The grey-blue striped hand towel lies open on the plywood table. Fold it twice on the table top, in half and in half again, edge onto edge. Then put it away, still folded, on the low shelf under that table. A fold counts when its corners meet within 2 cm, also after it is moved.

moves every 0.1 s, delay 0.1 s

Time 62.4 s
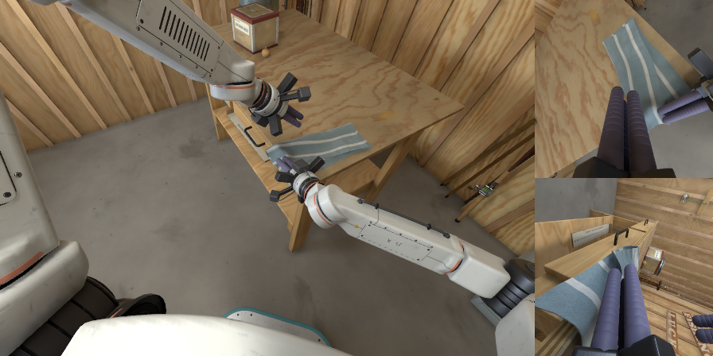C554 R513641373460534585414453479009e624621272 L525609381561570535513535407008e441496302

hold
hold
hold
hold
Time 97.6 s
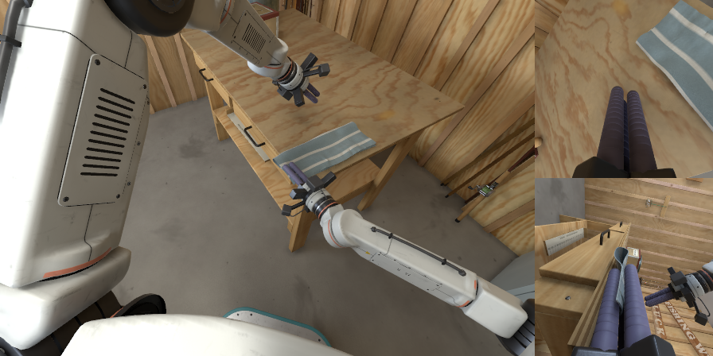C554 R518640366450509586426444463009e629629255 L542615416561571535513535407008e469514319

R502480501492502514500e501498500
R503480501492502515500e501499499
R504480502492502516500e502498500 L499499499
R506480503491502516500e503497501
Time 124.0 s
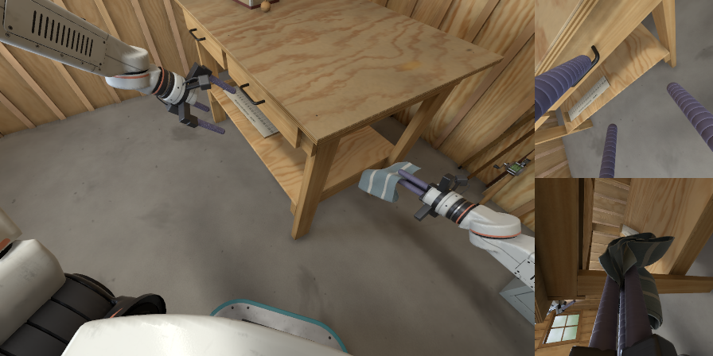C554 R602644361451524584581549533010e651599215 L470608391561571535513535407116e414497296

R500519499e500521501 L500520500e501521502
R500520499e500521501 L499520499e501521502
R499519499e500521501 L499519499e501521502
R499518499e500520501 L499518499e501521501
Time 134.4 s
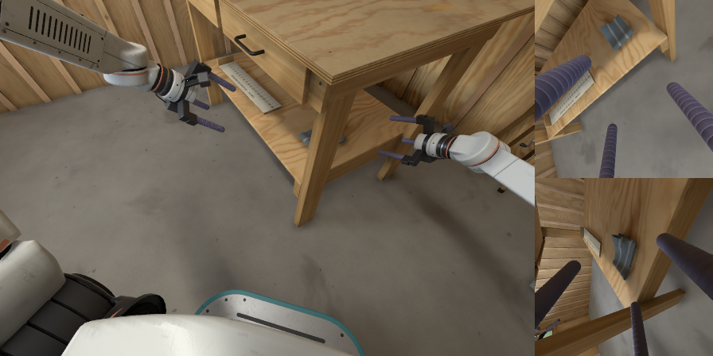C554 R607640399457550575587543522116e647586256 L470607391561571535513535407116e415497295

Re501511500 L500518499e501520502
Re501511500 L500519499e501521502
Re501512500 L499520499e500522502
Re501512500 L499520500e500522502
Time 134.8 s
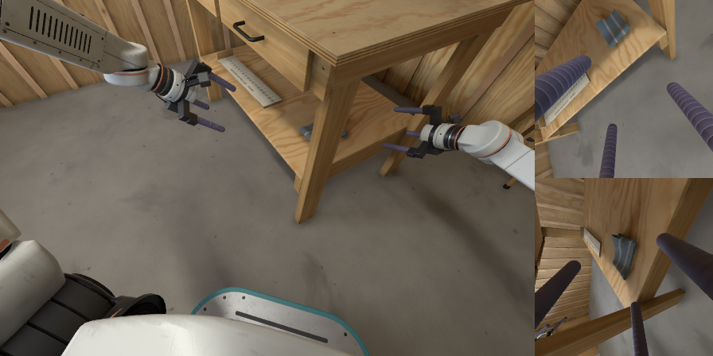C554 R607631399457550575588543522116e648582255 L470607391561571535513535407116e415496295

Re500513501 L500520500e501521502
Re500513501 L500519499e502521502
Re500513501 L500518499e502520501
Re500512501 L499517499e501519501
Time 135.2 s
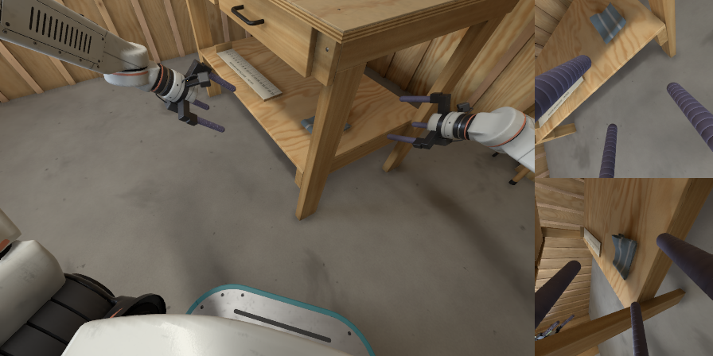C554 R607622399457550575587543522116e649578254 L470607391561571535513535407116e414496295

Re500511501 L499515500e501517502
Re500510501 L500513500e501515502
R500499500e499508502 L500511499e501513502
Re499507502 L500509499e501510502
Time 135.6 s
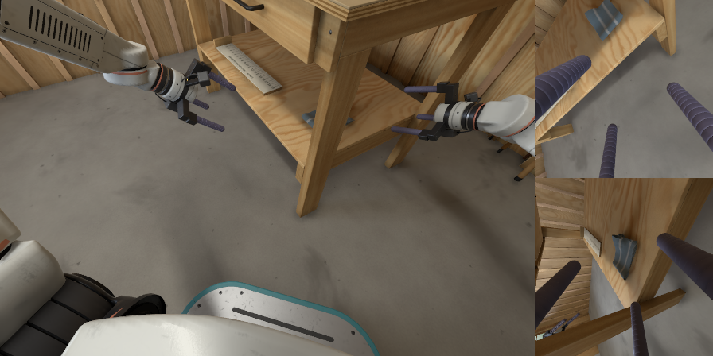C554 R607614399457550575588543522116e649575254 L470606391561571535513535407116e415497295

L500506500e500508502
L500503500e500505503
L499501499
hold
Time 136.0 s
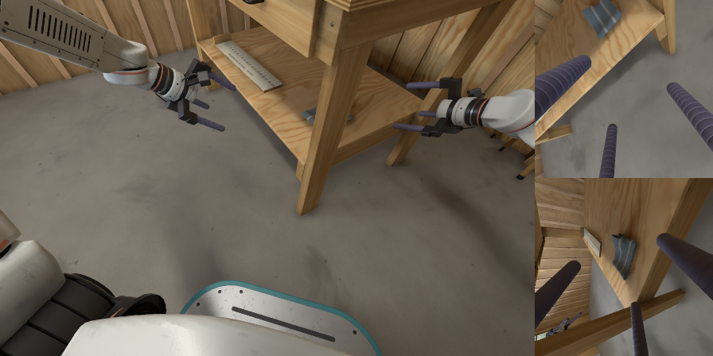C554 R607612399457550575587543522116e649575254 L470606391561571535513535407116e415498295

hold
hold
hold
R495501505500501500490
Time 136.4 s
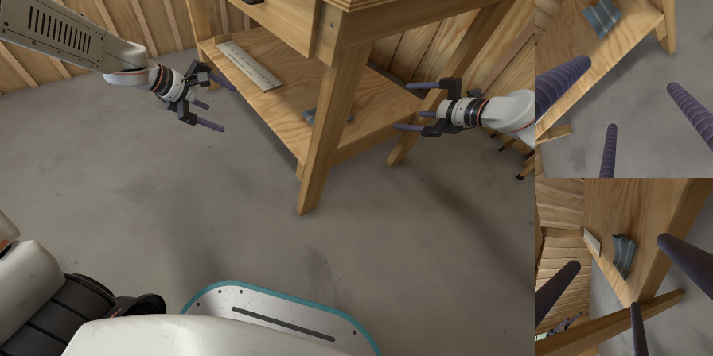C554 R607612399457550575587543522116e649575254 L470607391561571535513535407116e414498295

R491504511500503500462
R484507520501505500500
R480510528502507500460
R476512532501508500460
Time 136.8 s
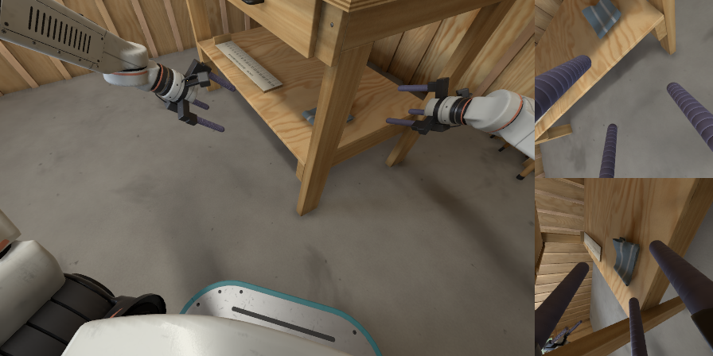C554 R602615406461549578588544517080e647574259 L470607391561571535513535407116e414498295

R475511532501508501460
R476510532502508501467
R476511531502507500486
R477512529501505500500
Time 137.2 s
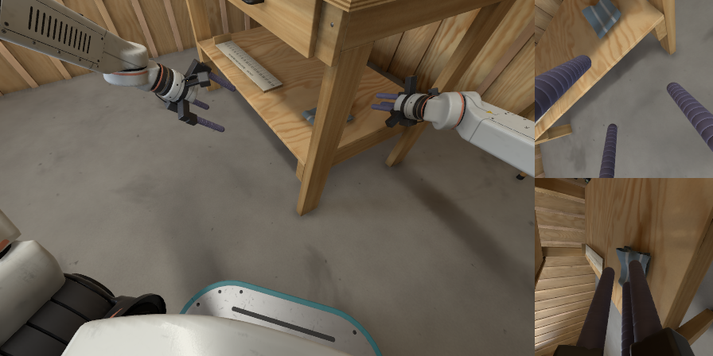C554 R592620420469548582589544508021e639571273 L470607391561571535513535407116e414498295

R478512527501503500500
R480512524500502500500
R480511523
R480511523
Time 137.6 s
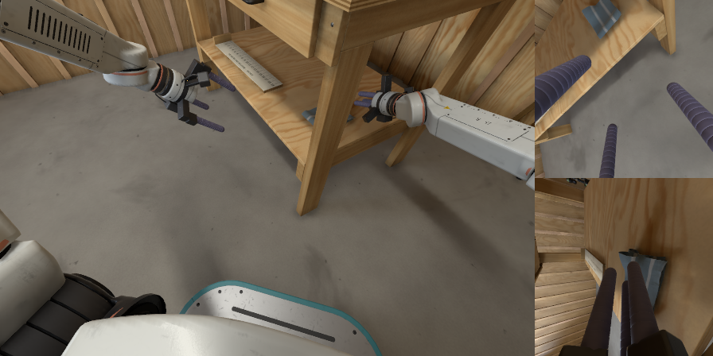C554 R582626432472547583589545505020e629572286 L470607391561571535513535407116e414497295

R480511522
R481511521
R483510520
R487508515
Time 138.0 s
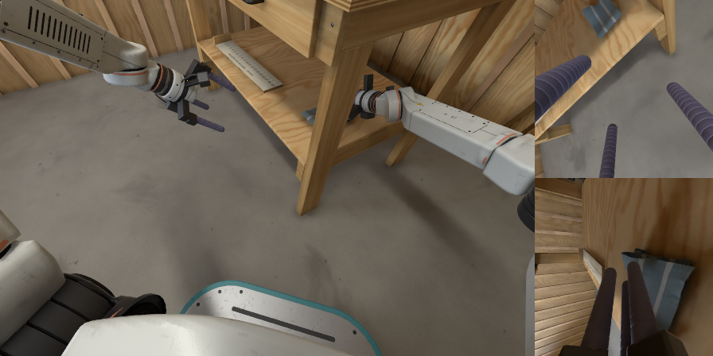C554 R574631442472547583589544505020e619577295 L470607391561571535513535407116e415497295

R492504510
R496501504
hold
R500498499
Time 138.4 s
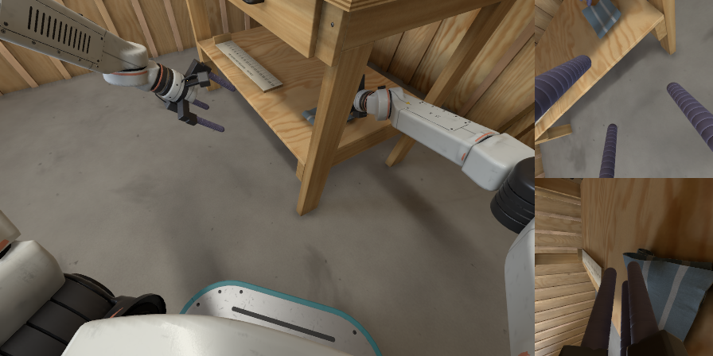C554 R570634445472547584589544504020e612580300 L470607391561571535513535407116e415497295

R500499499
R500499499500500500503
R501501496500499500500
R502503492500498499511
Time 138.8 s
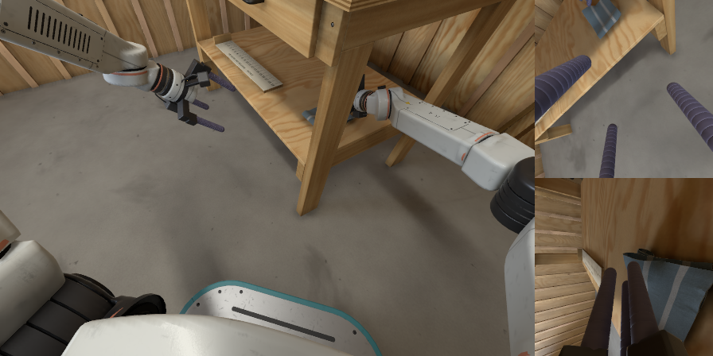C554 R570634445472547584589544505020e612580300 L470607391561571535513535407116e414498295

R503507486499496499500
R503510481498494500504
R504512481498494500500
R503512485499495500500
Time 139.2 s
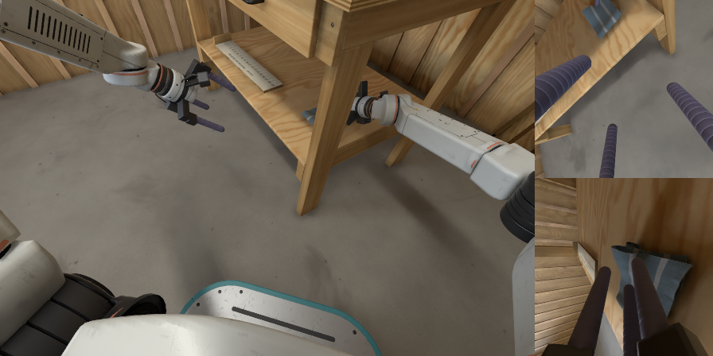C554 R572638439467550580589544509035e617583296 L470607391561571535513535407116e414498295

R501511490
R501511495
R500509498
R500508498
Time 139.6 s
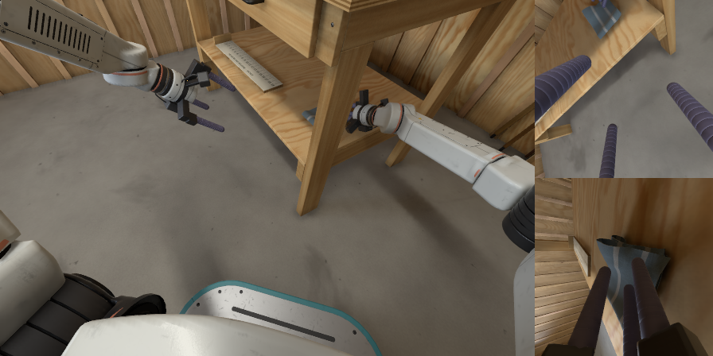C554 R573643436465550579589544512035e620587293 L470607391561571535513535407116e414498295

R501505497
R502503495
R503503492
R505503490
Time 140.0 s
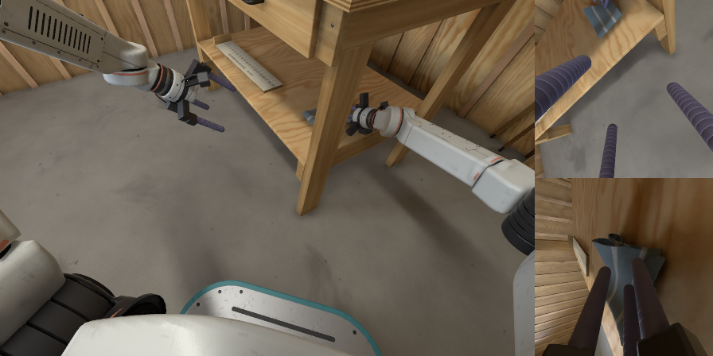C554 R573645435465549579589544513035e620588293 L470607391561571535513535407116e415498295

R507503488
R507503488
R507503488
R506503489
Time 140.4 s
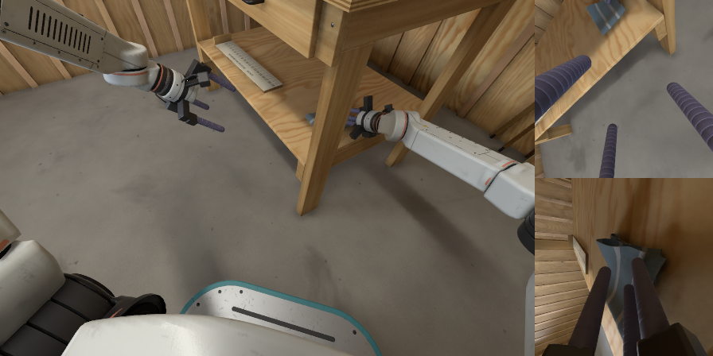C554 R576645431465549580589544513035e624587290 L470607391561571535513535407116e414498295

R504503491
R503503493
R502503495
hold
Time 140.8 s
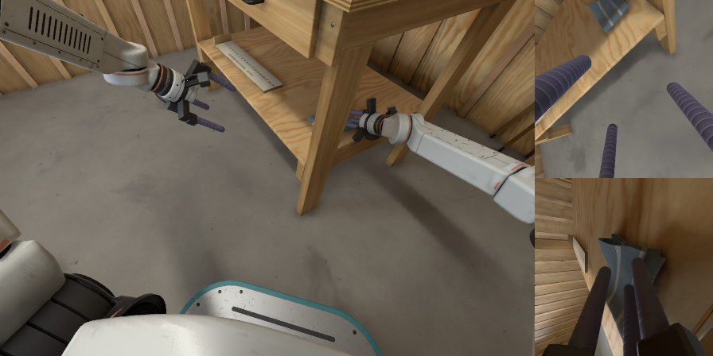C554 R577645428465549580589544513035e627586287 L470607391561571535513535407116e414498295

hold
R500500498
R499496499
R497489500
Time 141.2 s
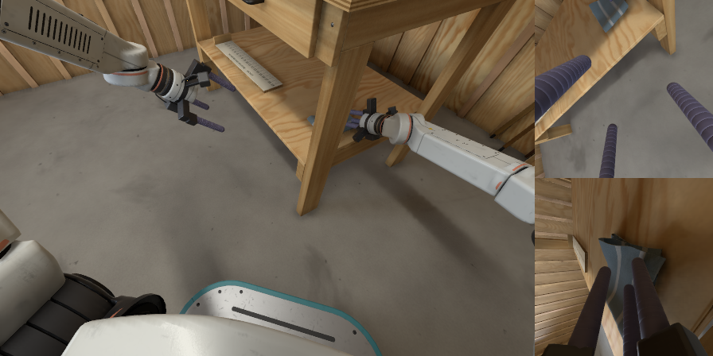C554 R577644428465549579589544513035e627586287 L470607391561571535513535407116e414498295

R494483502
R489483505
R482488508
R476492512
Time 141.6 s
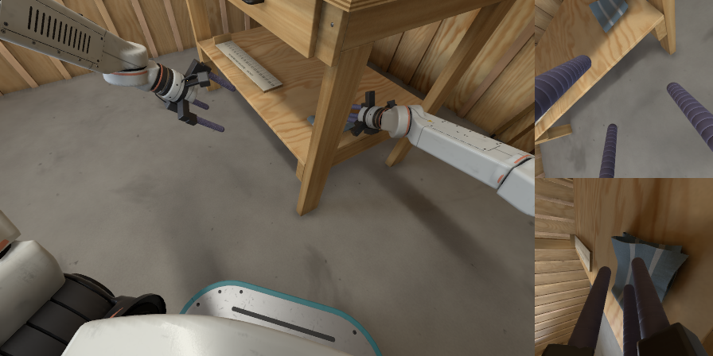C554 R574639430465550579589544512035e626582288 L470607391561571535513535407116e414498295

R473496514500500499500
R472498513
R476499512
R483503509
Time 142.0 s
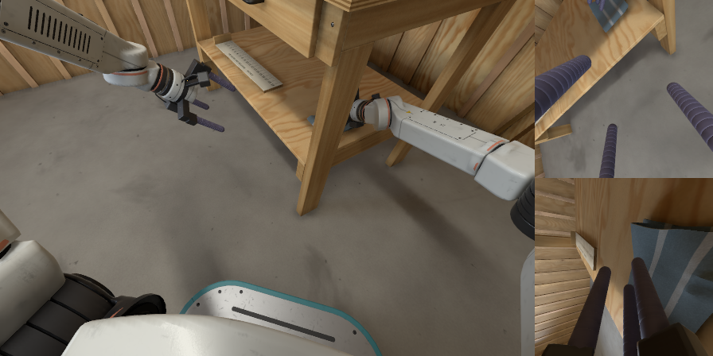C554 R562637436465550579589543513035e618580295 L470607391561571535513535407116e415498295

R489508506
R494510504
R499511502
R503508503
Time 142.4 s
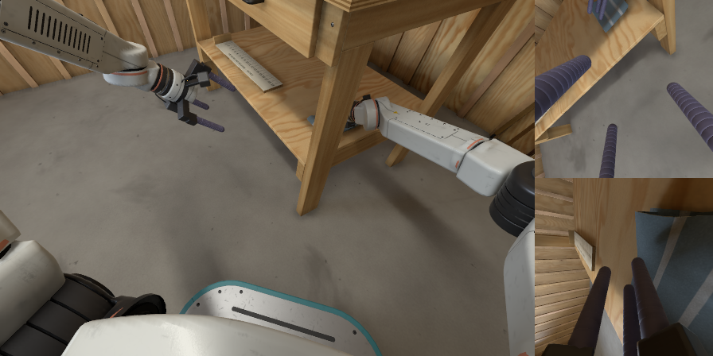C554 R558641439465550579589543512035e613582299 L470607391561571535513535407116e415498295

R507504505
R510501507
R512501508
R512499508
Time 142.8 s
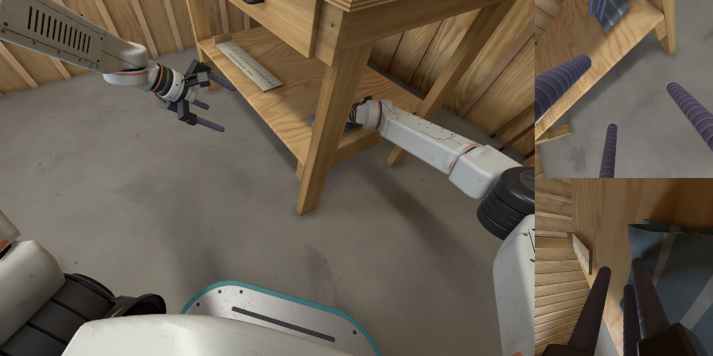C554 R561644441465550579589543512035e611586300 L470607391561571535513535407116e414498295

R512499508
R512499508
R512499507
R510498505
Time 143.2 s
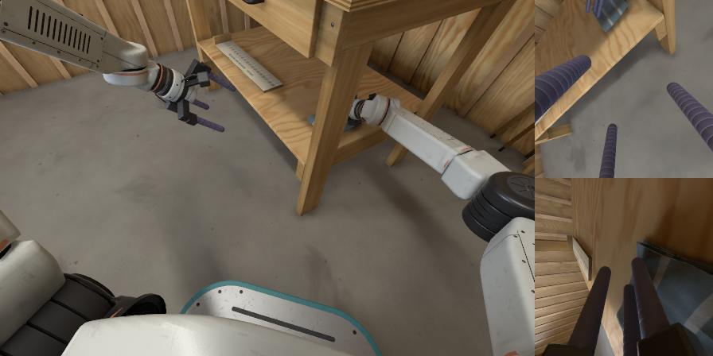C554 R566644445465550579589543512035e608591301 L470607391561571535513535407116e414497295

R506498503
R503494502
R503490500
R503485498
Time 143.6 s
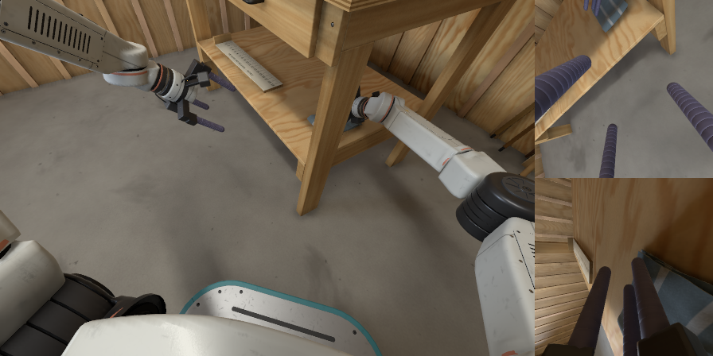C554 R569643447465550579589543512035e607592301 L470607391561571535513535407116e414497295

R503483496
R505482492
R509482488
R513483483
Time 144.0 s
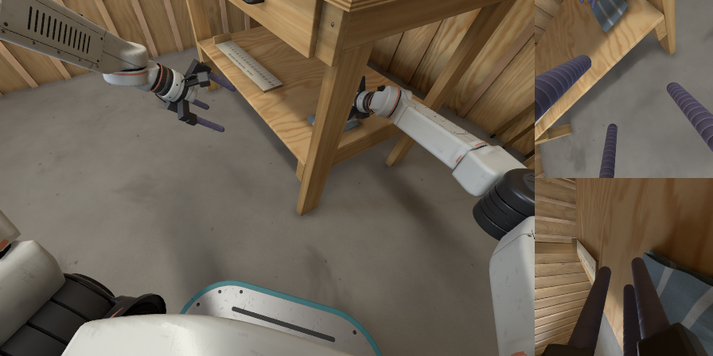C554 R571636445465550579590543512035e611588300 L470607391561571535513535407116e414498295

R514484481
R512488484
R507491489
R503496493
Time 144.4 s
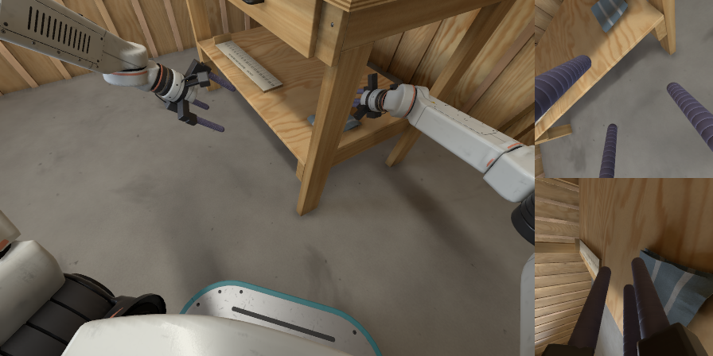C554 R576630438465550579589543512035e621582293 L470607391561570535513535407116e414498295

hold
hold
hold
R503497495500499500505
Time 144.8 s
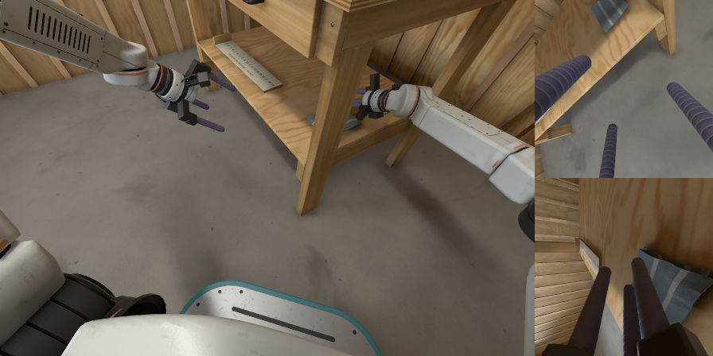C554 R577630437465550579589543512035e622582292 L470607391561571535513535407116e414498295

R508495490500498500517
R515492482501498501500
R519491475501497501530
R523490471501496500500
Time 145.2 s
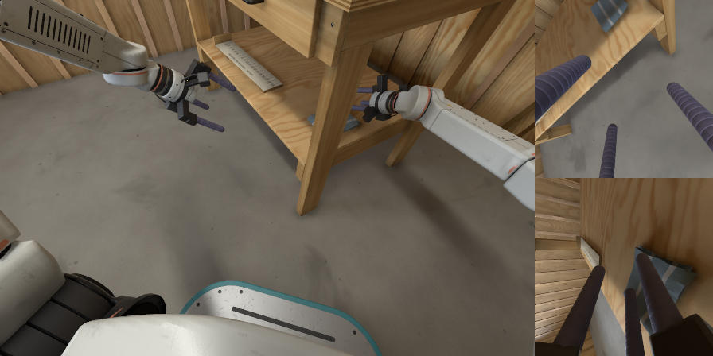C554 R582628431463550578589543515062e627582288 L470607391561571535513535407116e414498295

R524489470500496500514
R525489469500496501500
R524489468501496501516
R525489466501497501500
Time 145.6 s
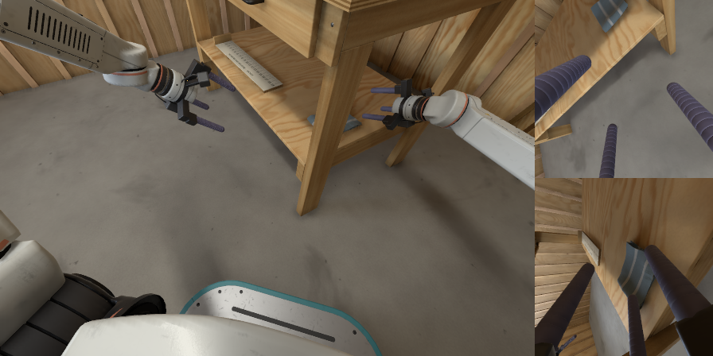C554 R593623418458549577588544520085e638582275 L470607391561571535513535407116e414498295

R526488465500498501515
R527489464500498500500
R525490466501499500506
R518492474 L500499500
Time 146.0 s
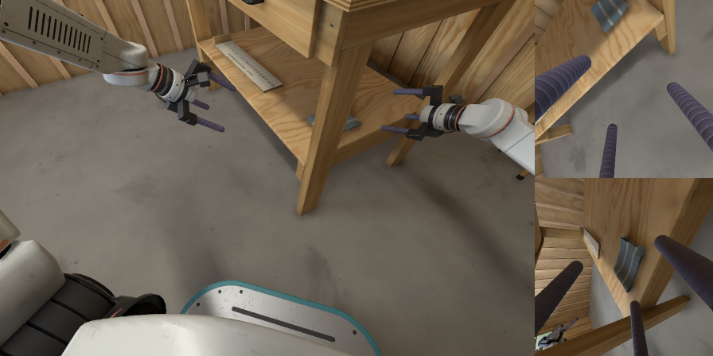C554 R604619403456548576587544523115e646582259 L470607391561571535513535407116e414498295

R511494483
R505496492
hold
hold
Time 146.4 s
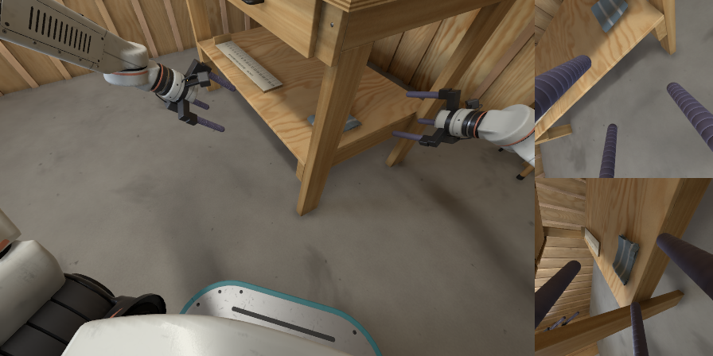C554 R608617397456547576587544523116e650581251 L470607391561571535513535407116e414498295

hold
hold
hold
hold
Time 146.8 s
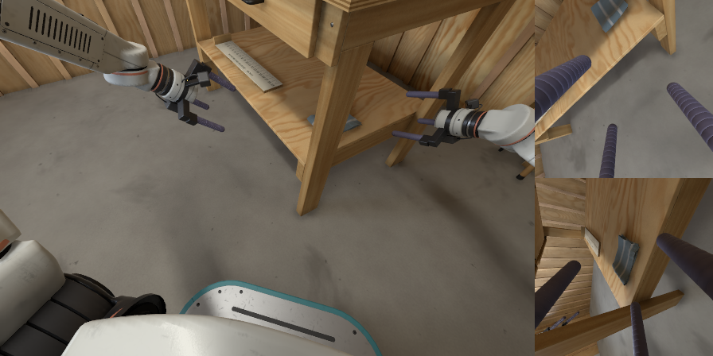C554 R609617397456547576587544523116e650581251 L470607391561571535513535407116e414498295

R500499499
hold
hold
hold
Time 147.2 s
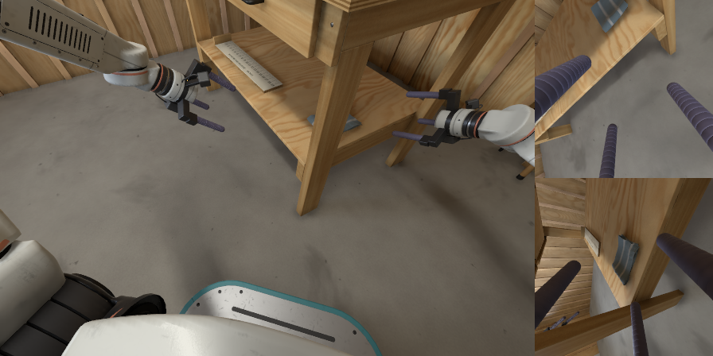C554 R609617397456547576587544523116e650581251 L470607391561571535513535407116e414498295

hold
hold
hold
hold
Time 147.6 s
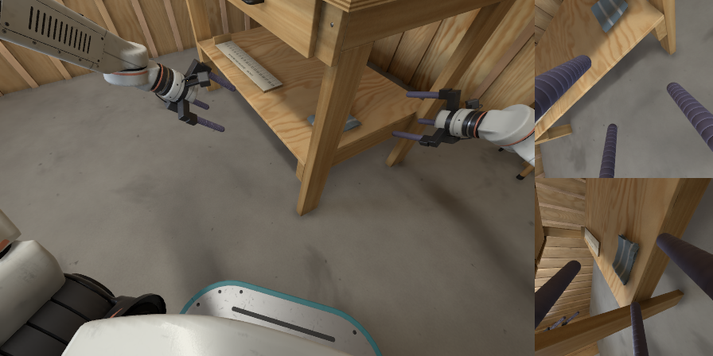C554 R609617397456547576587544523116e650581251 L470607391561571535513535407116e414498295

hold
hold
hold
hold
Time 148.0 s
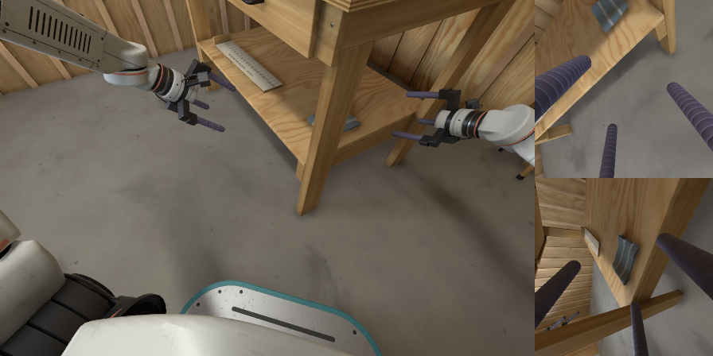C554 R609617397456547576587544523116e650581251 L470607391561571535513535407116e414498295

done
